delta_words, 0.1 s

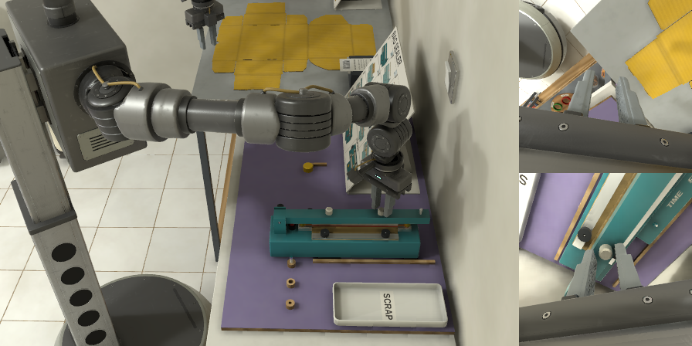R 224 1032 1063, 0 100 0, -66 0 75, 25. L -216 988 1782, 0 100 0, 82 0 57, 28. Base. Camera 1973, -4 65 76, 100 6 0

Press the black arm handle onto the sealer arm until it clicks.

R left 11 up 18 away 15 cw 3 open 23 L right 0 B500500500
